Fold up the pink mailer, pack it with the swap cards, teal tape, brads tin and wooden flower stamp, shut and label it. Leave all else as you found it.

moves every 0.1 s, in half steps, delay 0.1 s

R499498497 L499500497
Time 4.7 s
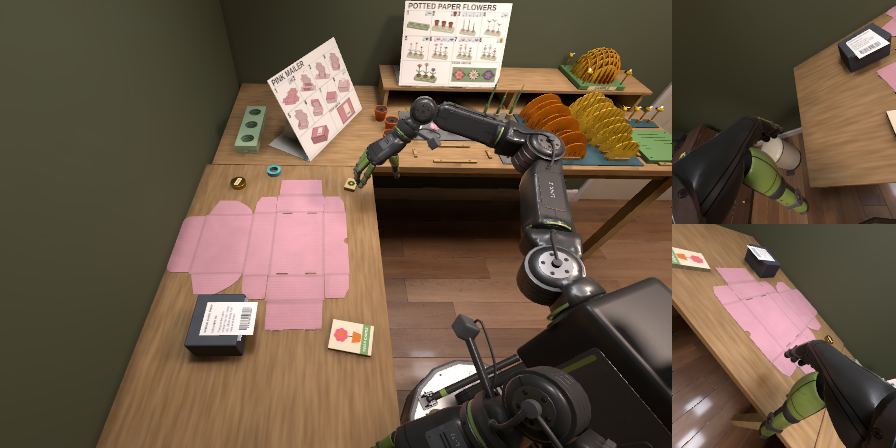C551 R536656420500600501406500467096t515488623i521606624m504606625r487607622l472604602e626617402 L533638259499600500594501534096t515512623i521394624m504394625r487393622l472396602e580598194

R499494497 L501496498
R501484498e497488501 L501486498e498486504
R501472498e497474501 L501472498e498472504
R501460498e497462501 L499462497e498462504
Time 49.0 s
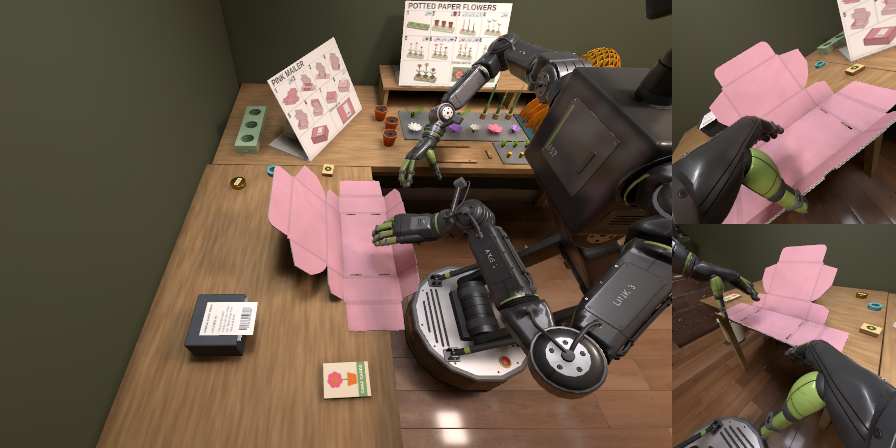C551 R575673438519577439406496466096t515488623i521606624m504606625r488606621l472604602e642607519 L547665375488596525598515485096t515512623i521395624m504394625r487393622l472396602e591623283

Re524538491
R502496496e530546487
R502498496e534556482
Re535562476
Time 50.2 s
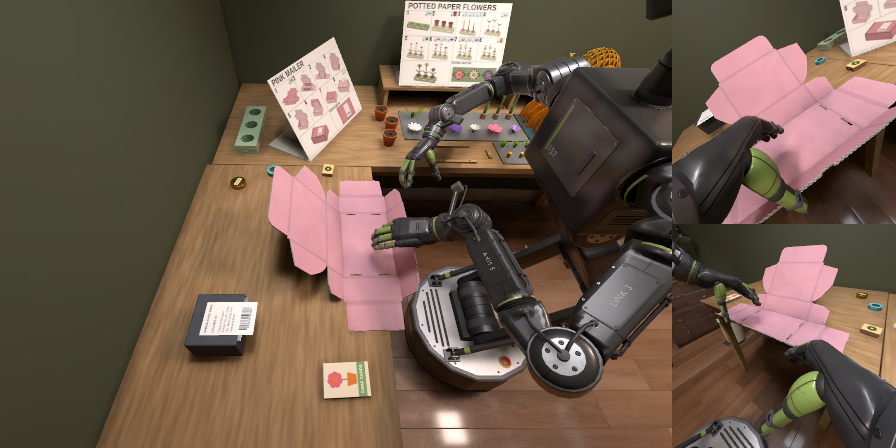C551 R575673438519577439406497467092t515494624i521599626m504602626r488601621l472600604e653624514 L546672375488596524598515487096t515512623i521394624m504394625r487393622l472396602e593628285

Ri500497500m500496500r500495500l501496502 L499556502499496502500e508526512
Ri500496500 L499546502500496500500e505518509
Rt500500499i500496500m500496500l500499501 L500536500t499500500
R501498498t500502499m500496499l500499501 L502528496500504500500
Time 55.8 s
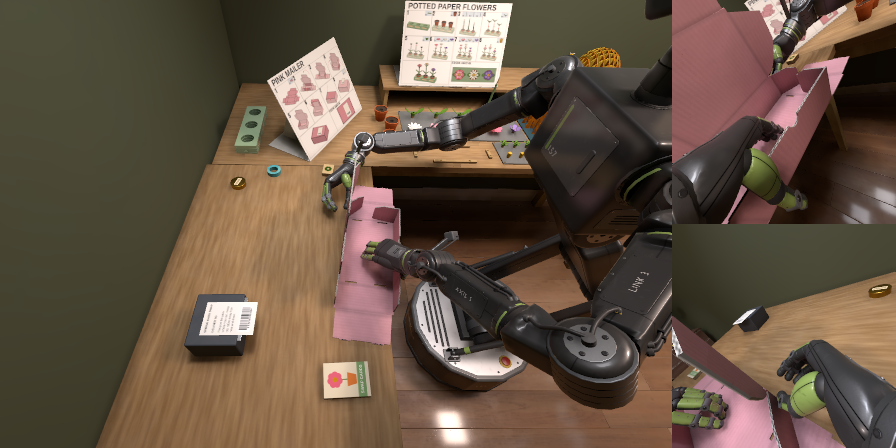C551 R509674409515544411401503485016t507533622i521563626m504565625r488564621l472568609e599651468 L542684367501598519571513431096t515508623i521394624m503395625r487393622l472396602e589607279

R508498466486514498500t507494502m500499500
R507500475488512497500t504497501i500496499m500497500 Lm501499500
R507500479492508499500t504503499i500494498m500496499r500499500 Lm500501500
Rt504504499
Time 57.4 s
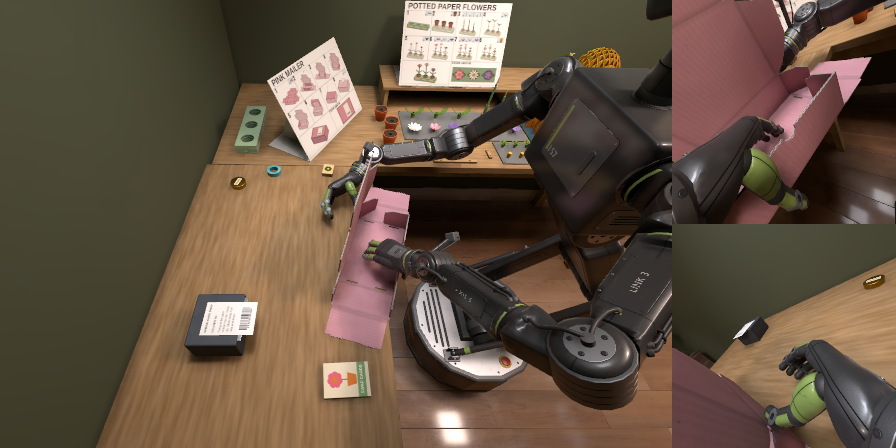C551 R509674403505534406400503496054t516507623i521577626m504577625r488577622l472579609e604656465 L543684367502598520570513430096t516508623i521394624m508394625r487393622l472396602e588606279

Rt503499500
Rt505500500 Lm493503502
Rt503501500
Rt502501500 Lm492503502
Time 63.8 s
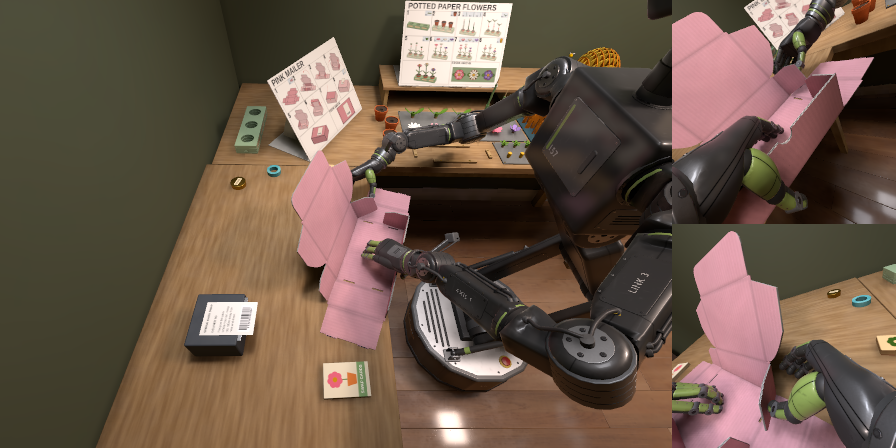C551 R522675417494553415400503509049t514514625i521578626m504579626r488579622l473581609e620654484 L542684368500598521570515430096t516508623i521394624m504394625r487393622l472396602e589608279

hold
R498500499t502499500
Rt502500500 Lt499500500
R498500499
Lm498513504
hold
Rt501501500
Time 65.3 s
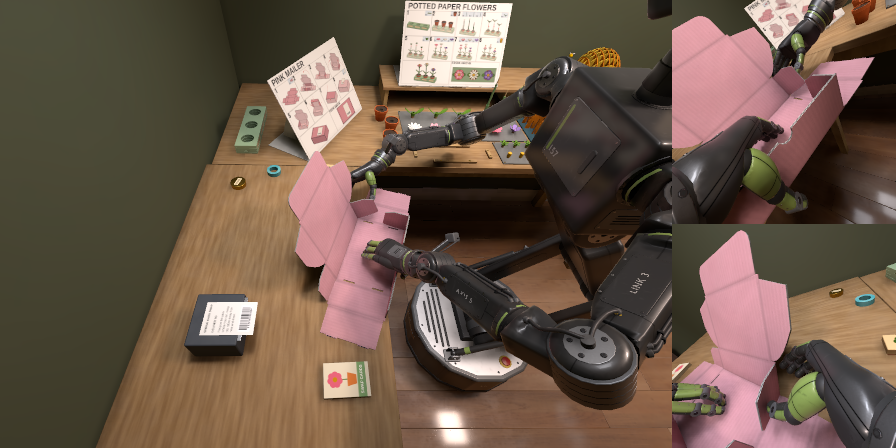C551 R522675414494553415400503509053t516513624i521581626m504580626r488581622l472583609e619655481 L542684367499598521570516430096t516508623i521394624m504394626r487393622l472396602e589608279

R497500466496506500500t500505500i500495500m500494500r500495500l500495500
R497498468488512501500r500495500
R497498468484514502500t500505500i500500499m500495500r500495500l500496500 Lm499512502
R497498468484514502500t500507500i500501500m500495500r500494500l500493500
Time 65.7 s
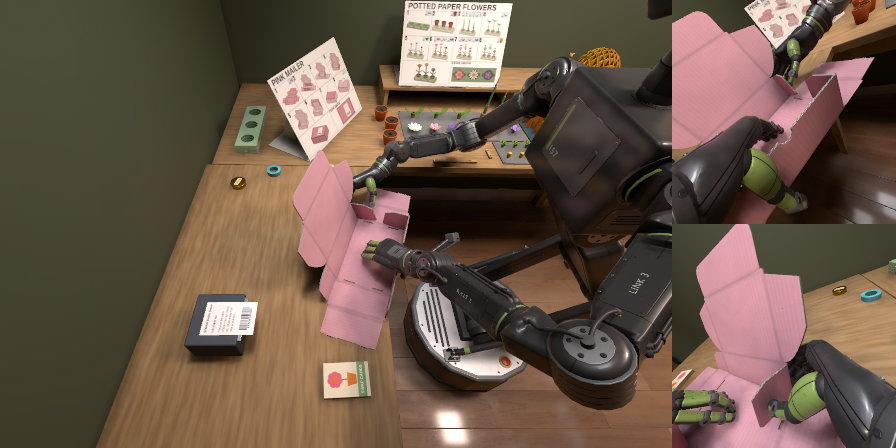C551 R521675407488547412401503515044t515517625i521578625m504574626r488575622l472578609e620659475 L542684368499598521570516430096t516508623i521394624m504394625r487393622l472396602e589608279

R496498470486514503500t500511500m500487500r500488500l500488500
R496498474488514503500t501500500m500493500r500491500l500492500
R497498477488514503500t501502499i500497499m500499498r500501500l500501500
R497500477488514503500t502507498i500494499m500501498 Lm498512502
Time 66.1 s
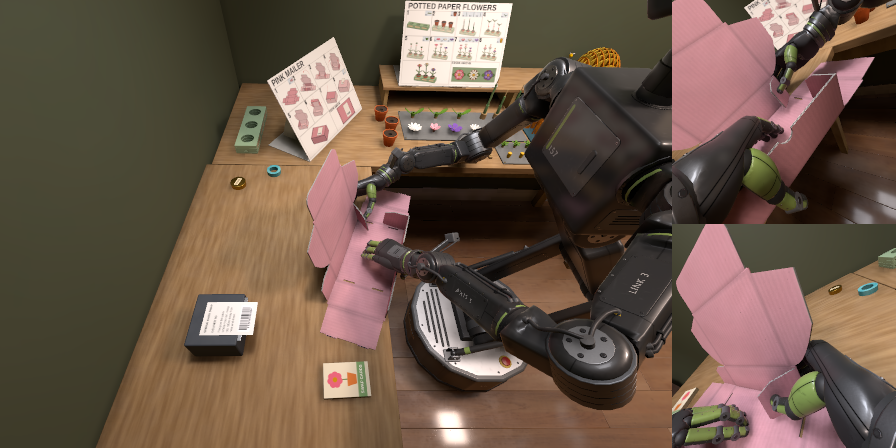C551 R520674402479539410403503524037t514522625i521579626m504568626r488565622l472568609e623663469 L542684367499598521570515430096t516508623i521394624m505394625r487393622l472396602e589608279

R496500483493512501500t502513497i500493499
Rt501509498m500498499
R499500497t500507499i500494500m500493499r500496500l500496500
Ri500493500m500492499 Lm497513503
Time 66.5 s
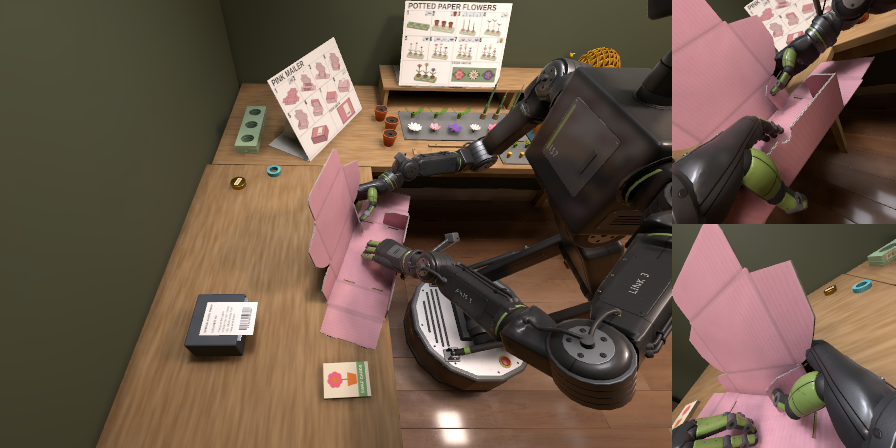C551 R520674400473534410405503530025t516531622i521573625m504569624r488570622l472572609e626666462 L542684367500598521570515430096t516508623i521394624m505393625r487393622l472396602e589608279

Ri500493499m501492499r500496500l500496500
Rt500504499r500497500l500497500
Rt500501500i500500499m500499500r500499500l500499500
Rt500499500i500504501m499503500r500502500l500502500
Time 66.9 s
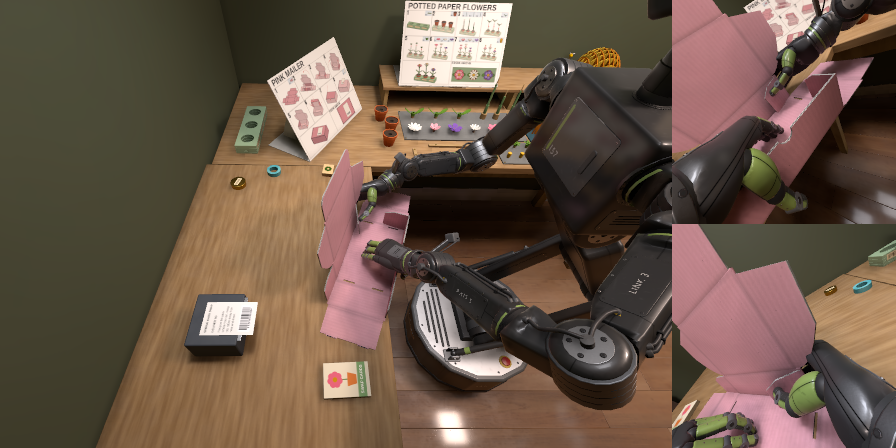C551 R520674400473535410405503530016t515534622i521567624m505564624r488565622l472567609e626666462 L542684367500598521570515430096t516508623i521394624m504393625r487393622l472396602e589608279

Rt500496500i500506501m499505500r500505500l500505500
Rt500494500i500507501m500506500r500507500l500507500
Rt500488501i500507500m500509500r500510500l500510500 Lm498514503
Rt500486502i500504501m500508501
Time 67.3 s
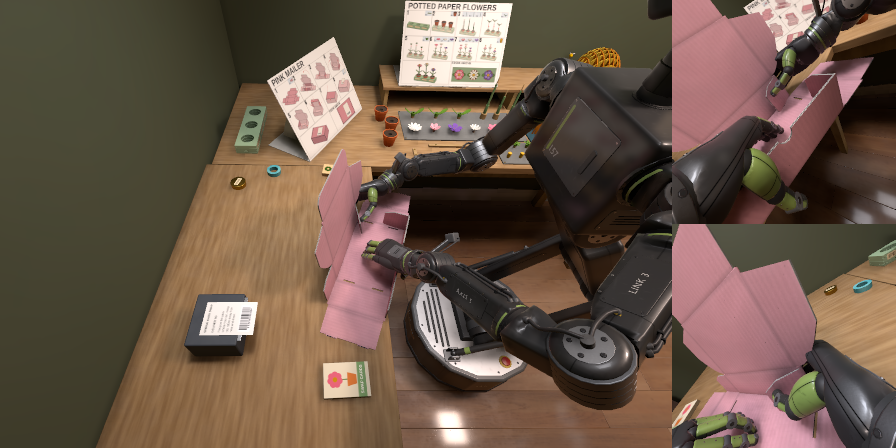C551 R520674400473535410405503530028t515529622i521574625m504570625r488571622l472573610e626666462 L542684367500598521570515430096t516508623i521394624m504393625r487393622l472396602e589608279

Rt500486501i500501500
Rt500490501l501501500
Rt500493501
Rt500497501i500501500
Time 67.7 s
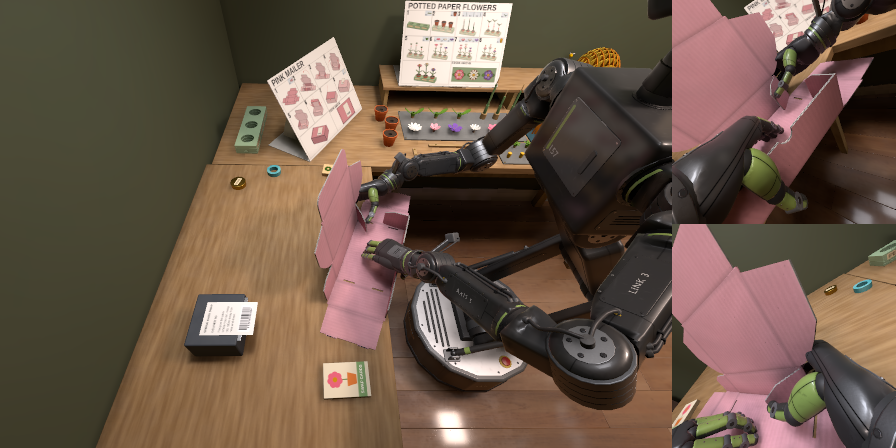C551 R520674400473535410405503530049t515512624i521576625m504576625r488578622l472579610e626666462 L542684367500598521570515430096t516508623i521394624m504393625r487393622l472396602e589608279

hold
Rt501498500i500505501m500505500r500504500l500505500 Lm498514503
R506498527505500498500t501486499i500515500m500515500r500514500l500512499
R517494566512500497500t501485498r500514500
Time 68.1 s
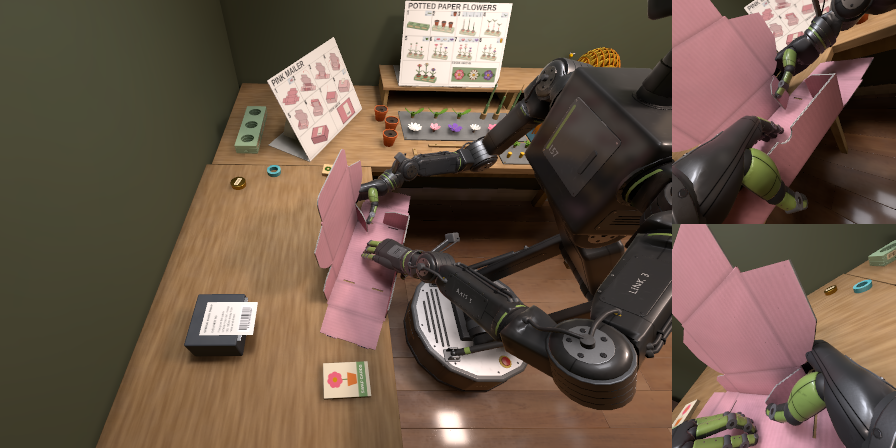C551 R520674402473536411405503530062t515506625i521583626m504583626r488583622l472586610e627666464 L542684367500598521570515430096t516508623i521394624m504393625r487393622l472396602e589608279

R523492591516500494500t500493499
R526492594516498494500t499502500l500503499 Lm498515503
R517494566512498497500
R506498527
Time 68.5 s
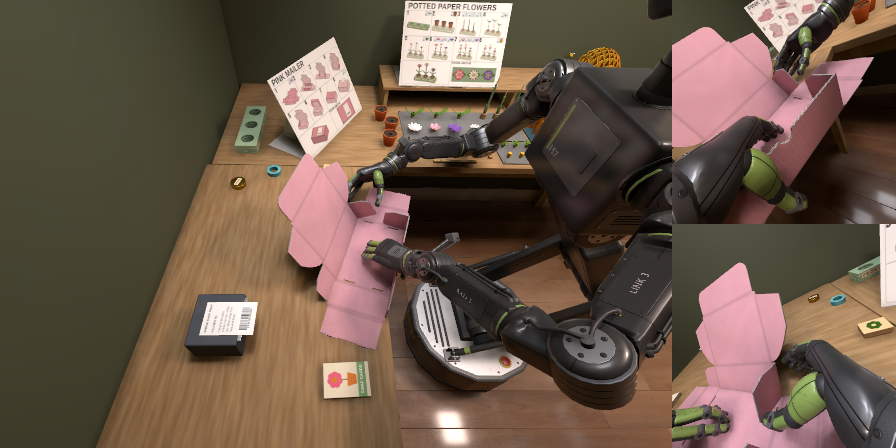C551 R525673419475546415405503530077t515500624i521591625m504591625r488592622l472592608e631662476 L542684367499598521570515430096t516508623i521394624m504393625r487393622l472396602e589608279

R499500502
Rt500501500
hold
hold
hold
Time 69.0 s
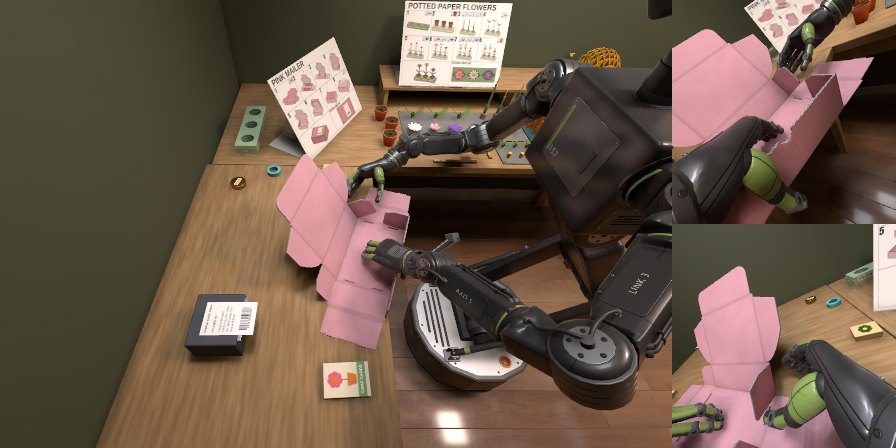C551 R526673420475547415405503530075t515502624i521591625m504591625r488592622l472593608e632661479 L542684367499598521570515430096t516508623i521394624m504393625r487393622l472396602e589608279

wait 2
R544500504t500498500i500503500m500503500r500503500l500502499
R589498506501500498500
R609498504505502498500l500502499
R607498499511502496500
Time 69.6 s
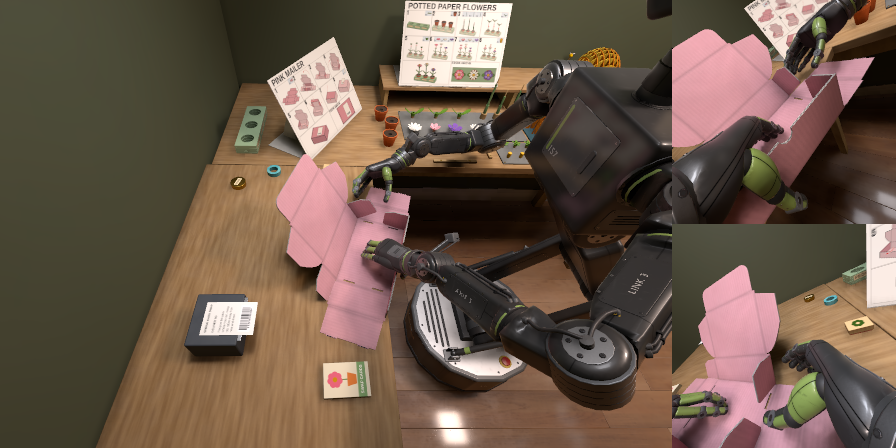C551 R538672421475548416405503530079t515500624i521594625m503594625r488595622l473593608e646661481 L542684367499598521570515430096t516508623i521394624m504394625r487393622l472396602e589608279

R606498492513504495500
R607498486516504494500
R605500479518504493500
R603504473518504495500
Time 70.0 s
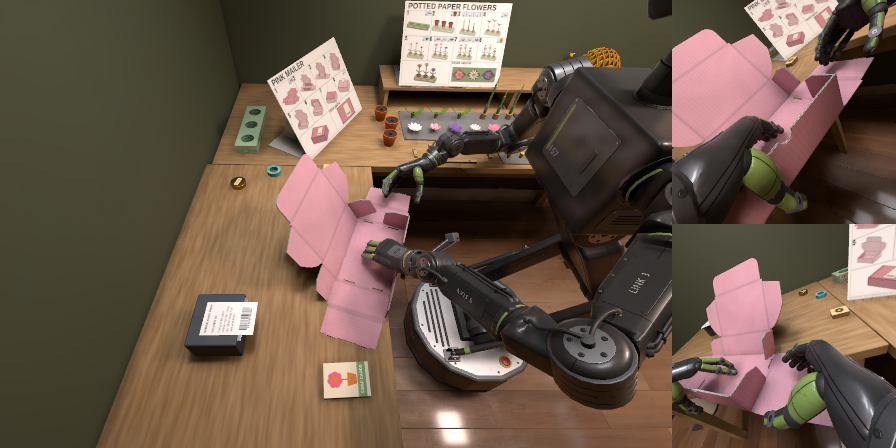C551 R558672420475556421406503533079t515500624i521594625m503594625r488595622l473593608e662660479 L542684367499598521570515430096t516508623i521394624m504393625r487393622l472396602e589608279

R600516467511502505500 L505522493m498515503
R592528464506500511500 L505518493
R559546456515504496500 L505514493
R521556448527508479500e517524396 L504510495
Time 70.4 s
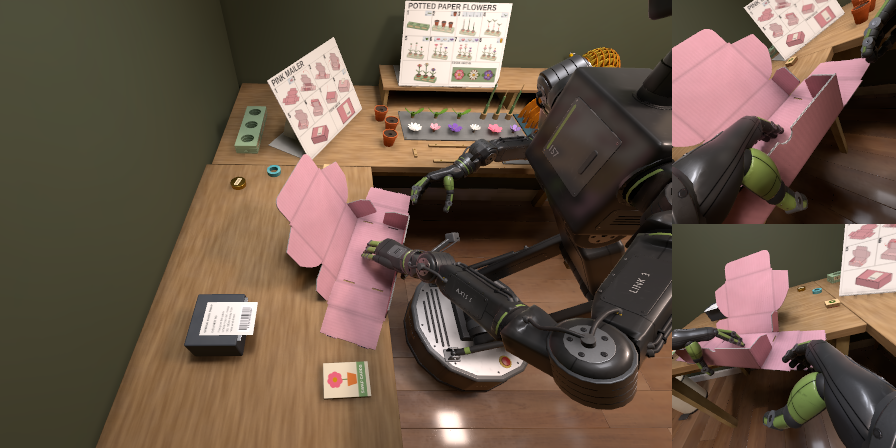C551 R582678413472564429406498535079t515500624i521594625m503594625r488595622l473593608e689654464 L542684367500598520570515430096t516508623i521394624m504393626r487393622l472396602e588607279

R482552451521506481500e467540435
R463542464e446536489
R465524485e454526510 Lm499515501
R475508502e469514515 L505514498m499514501
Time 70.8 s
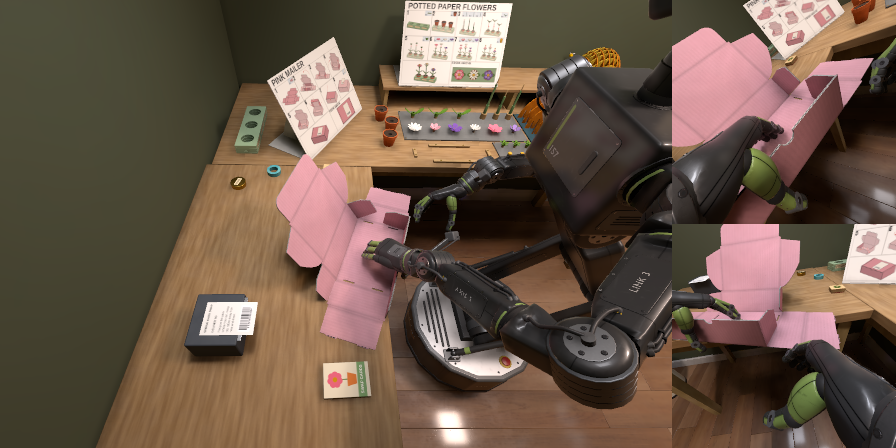C551 R579688404476575438408503539079t515500624i521594625m503594625r488595622l473593608e681661456 L542684367501598520570514430096t516508623i521394624m503395626r487393622l472396602e588606280

R481500518500496500500 L505514502494494493500
R480500531500490500500 L505514509495488491500m499513501
R478502536500486500500 L504514515495484491500
R476502540500486500500m500503499 L505514518496484494500m500512501
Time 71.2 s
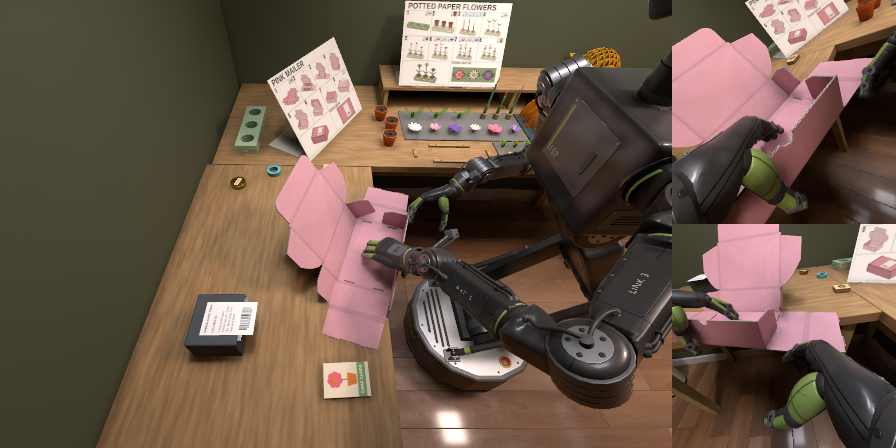C551 R575689408479574437406503535078t515500624i521594625m504592626r488595622l473593608e675661466 L542684369501598520574513434096t515508623i521394624m503395626r487393622l472396602e589610280

R474500539500486500500 L505514518496486494500t501500500
R473500536500486500500m500504499 L505514518497486492500m501510501
R474498534500486500500 L505514519497486492500
R475498533500486500500m501504500 L506514520496486494500m502509502
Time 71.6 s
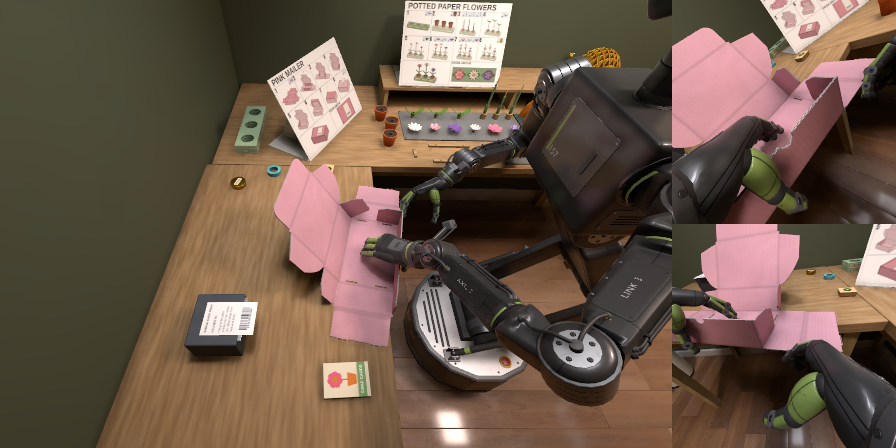C551 R571689415485575435403503526079t515500624i521594625m504593625r488595622l473593608e668659477 L541684372499598520580513441096t516509623i521394624m502397625r487393622l472396602e589614281

R475500533501486498500 L506514520496486494500m502507502
R475500533500486500500 L506514520497486492500t500499501m503507502
R475500533500486500500m500503500 L505514519497486492500m503507502
R476500531500486500500 L506514522499484493500m503506502
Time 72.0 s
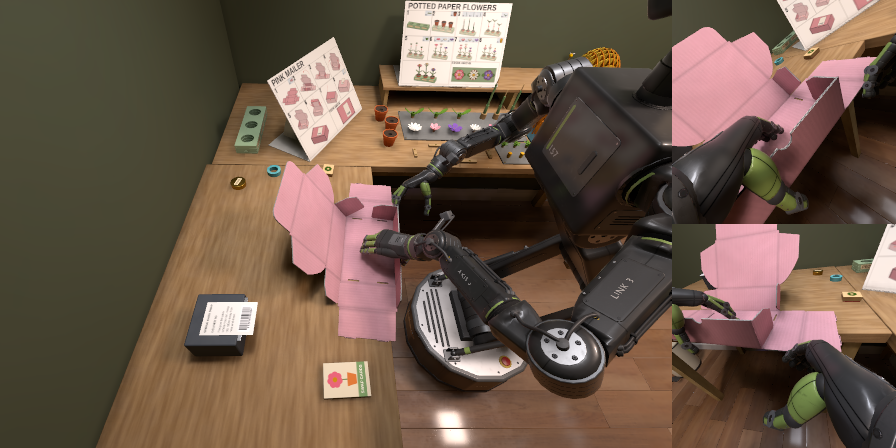C551 R566689421492575434401503516080t515500624i521594625m504595625r488595622l473593608e658653490 L541684376496598519586513450096t516509623i521394624m503396625r487393622l472396602e589619284

R483500519m500502500 L510516526507466494500t499499500
R495500507m500501500 L516514529515448496500e512562533
R514498497 L520498515512454499500m501506501
R527498499498502499500m500499500 L521482496505472498500
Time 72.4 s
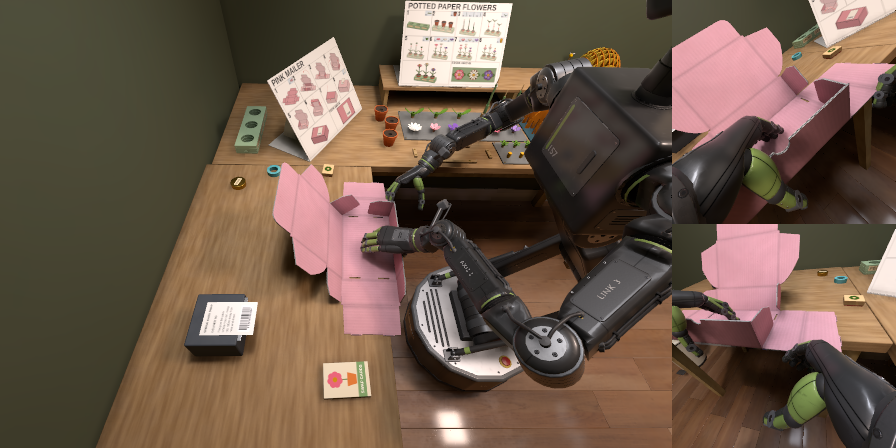C551 R562689426496574433401503510081t515500624i521594625m504596625r488595622l473593608e653649496 L542684381490597524595516474096t516508623i521394624m505394626r487393622l472396602e590628289

R529504499487516499500m500498500 L520478469501486498500
R522510501477532499500 L518484453t500501500m499496499
R518512499471538496500 L512492462t500503500m499494499
R513510499473536497500 Lt500504500m499494499
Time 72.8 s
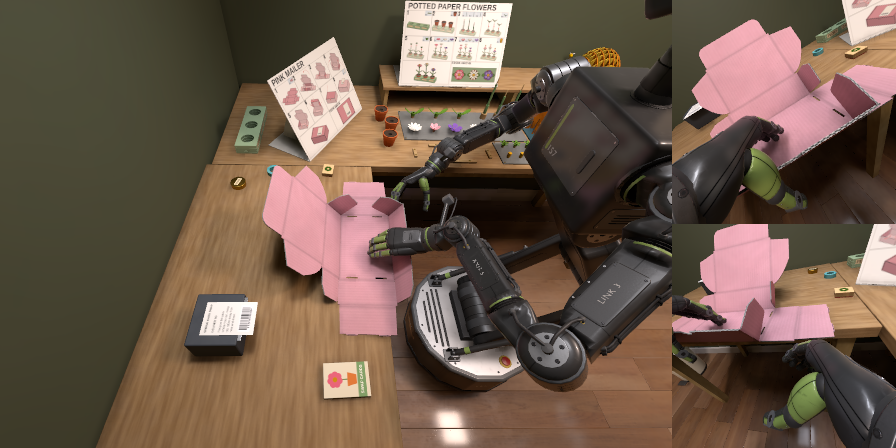C551 R567690426488568428402505521080t515500624i521594625m504595625r488595622l473593608e663650492 L545681376487596524598516487096t515508623i521394624m505400627r487393622l472396602e593630286

R506506501483522499500
R502504501494508499500
hold
hold
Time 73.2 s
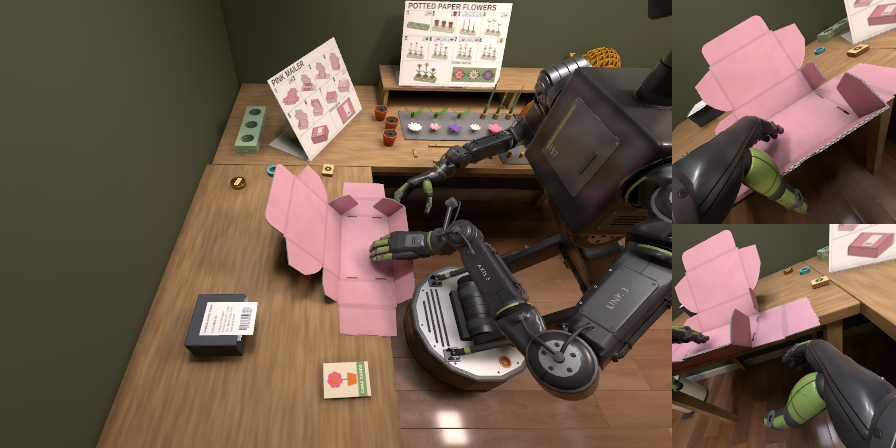C551 R568691426476558422407510536080t515500624i521594625m504595625r488595622l473593608e672654483 L546681374488596524598516487096t515512623i521394624m504394626r487393622l472396602e594629285

R503498499500500500500
hold
Re494494513
R500500500e480484535
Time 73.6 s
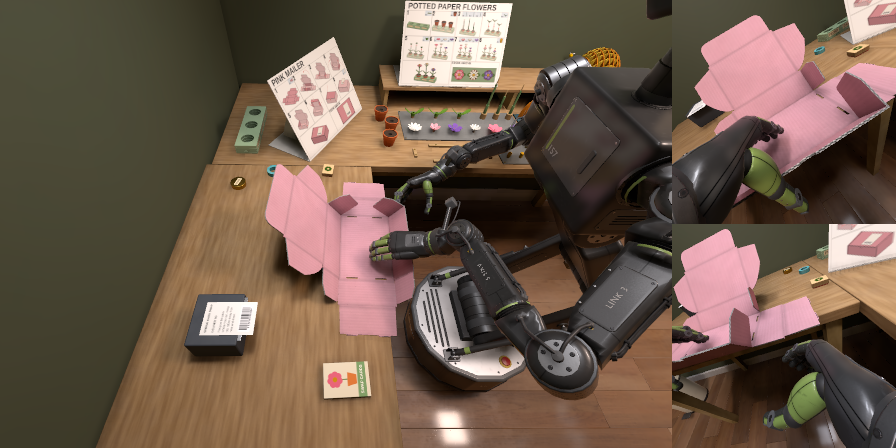C551 R568691426476558422407510536080t515500624i521594625m504595625r488595622l473593608e673653483 L546681374488596524598516487096t515512623i521394624m504394626r487393622l472396602e594629285

Re472476549
Re468474547
R502498501e470472544
R502500501e469472541
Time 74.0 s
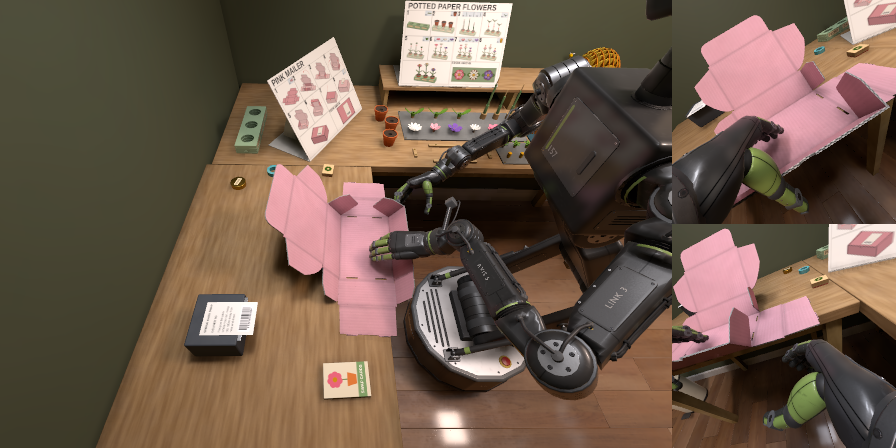C551 R568691426476558422407510536080t515500624i521594625m504595625r488595622l473593608e667649492 L546681374488596524598516487096t515512623i521394624m504394626r487393622l472396602e594629285

R502500501501500498500e467474536
Re468476534
Re467474531
R499502497497508501500e484492512 L499504497500502500500
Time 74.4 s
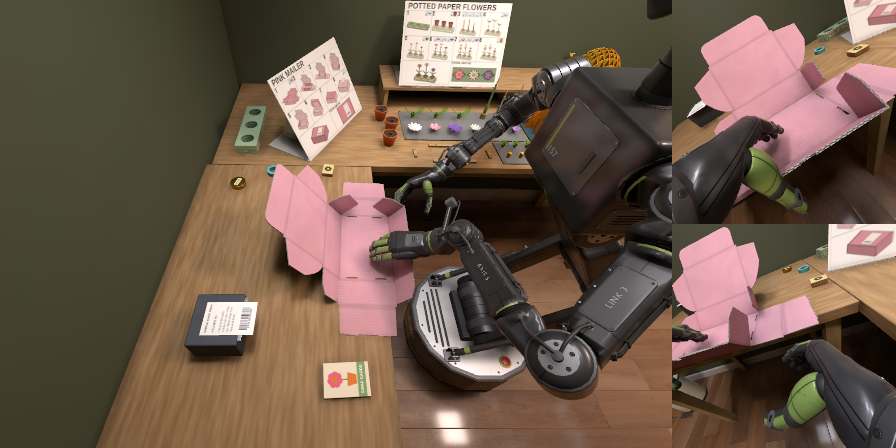C551 R568691426477559423407511536080t515500624i521594625m504595625r488595622l473593608e661644500 L546681374488596524598516487096t515512623i521394624m504394626r487393622l472396602e594629285

R490512487485526504500 L491514490500506500500
R480520476474542508500 L489526486500506500500
R473516471469548511500 L492532488500504500500t499500500
R469510471470550509500 L498528490500510500500
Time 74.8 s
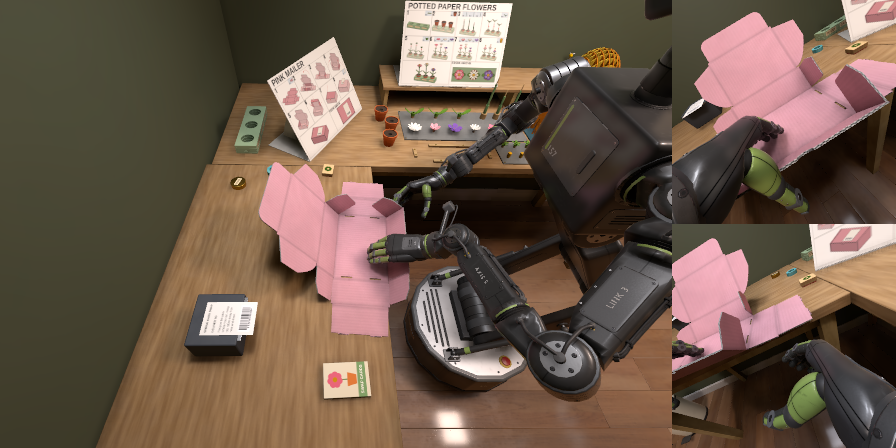C551 R565693424462550422414512550080t515500624i521594625m504595625r488595622l473593608e666651490 L544684373489596524597516484096t516512623i521394624m504394626r487393622l472396602e595629284

R463506471470552509500 L497526481495530496500e498470480
R457502473473548508500e527536309 L495522472491550492500e489438471
R456498476480536506500e501518358 L490520467490558489500m499503502r500501500e477420477
R461492485488522503500e487510420 L487518470491558490500e465412491
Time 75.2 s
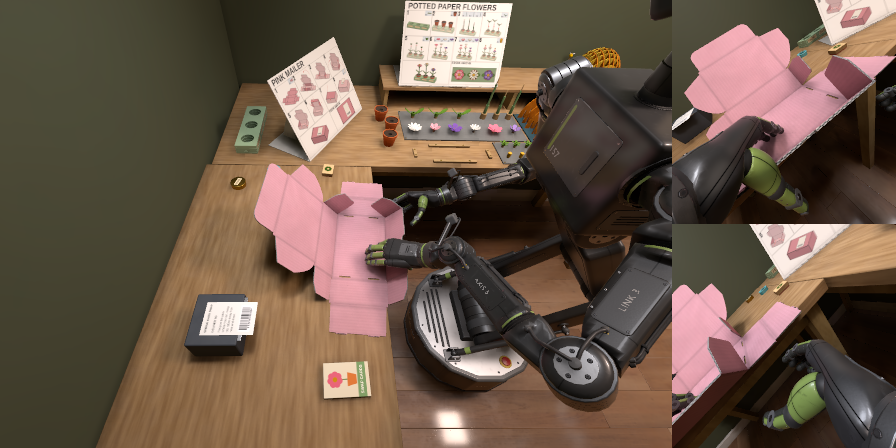C551 R558695419432530433436520574080t515500624i521594625m504595625r488595622l473593608e678664450 L544685370491597524591518464096t515513623i521394624m505390624r487392622l472396602e595623280

R476482500496508498500e486508492 L488518477491552490500m499505503e452406510
R489472510502498495500e489504545 L490518483490546489500m499506503
R496462514507490494500e483500578 L491516485490534489500m499507503
R499454513515484491500e469496606 L494518489491518490500m501507503e456430542
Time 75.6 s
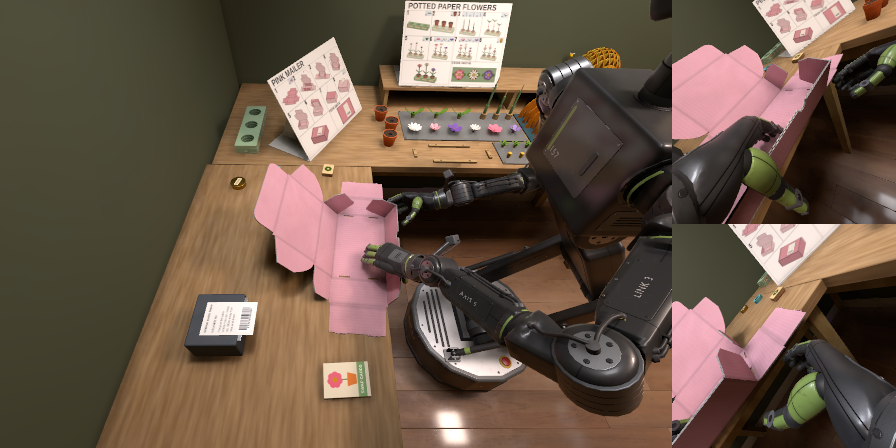C551 R553691418427528438443523578080t515500624i521594625m504595625r488595622l473593608e675666445 L541685365499598521571515431096t515512623i521394624m503391624r488393622l472396602e588605279

R500450509523476486500e450490624 Lt500499500m500506503
R501454503531468483500e429482628 Lm499507503
R501460498537464481500e416474618
R499464497540462485500e410468600 Lm499508503
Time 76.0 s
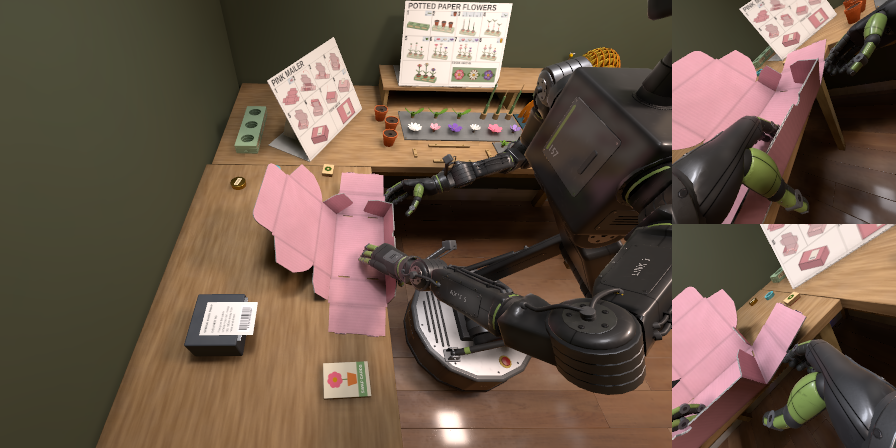C551 R553682419440544433432518571080t515500624i520594625m504595625r488595622l473593608e665664469 L540684363501598520565514426096t515511623i521394624m505391625r487393622l472396602e585598282

R496470500534458491500e412460590 Lt500501500
R487482505522452499500i502500500e422442594 Lm499508503
R480492511514448504500e427424597 Lm498509503
R477494514510446507500
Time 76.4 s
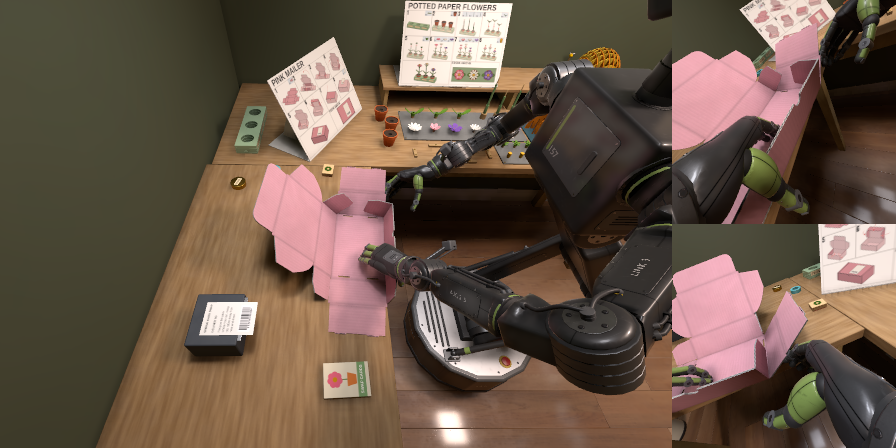C551 R553676419468564430412508547080t515500624i520594625m504595625r488595622l473593608e643650495 L540684363501598520565514426096t515513623i521394624m505391625r487393622l472396602e585598282

R475496513508446506500
R471496511507446505500 Lt499499500m498510502
R462494512504454506500
R444494508502472505500
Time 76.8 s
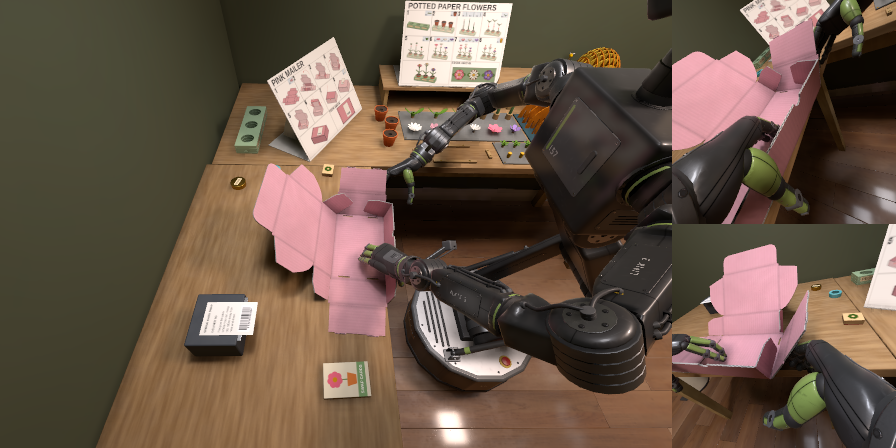C551 R549676420492568427401502513079t515500624i521593625m504595625r488595622l473593608e631636506 L540684363501598520565515426096t515513623i521394624m504392625r487393622l472396602e585598282

R430494500499486502500i502502500
R427494492497490501500 Lm498510503
R437494490497492501500i502503500 Lt500499500
R466494494
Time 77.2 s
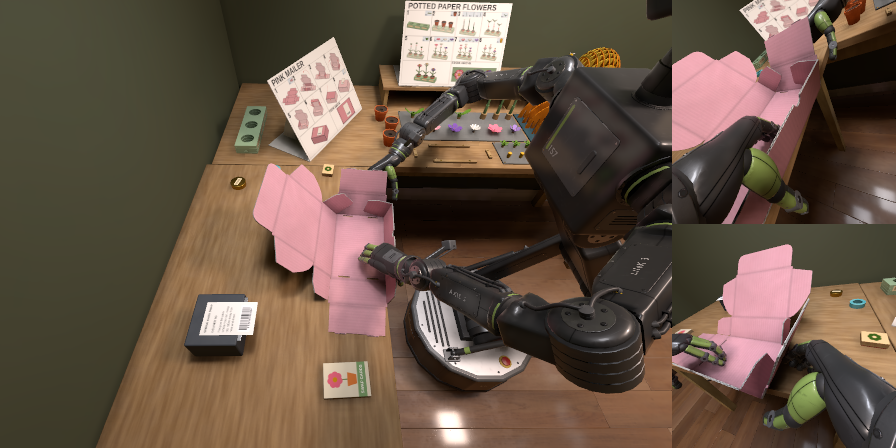C551 R537675422501567426400500498079t515500624i521593625m504595625r488595622l473593608e617628506 L539684364501598520565515426096t515512623i521394624m504393625r487393622l472396602e585598282

R491498496500498500500i501503500 Lt500499500
Lt500499500m498510502
Lt500498500
hold
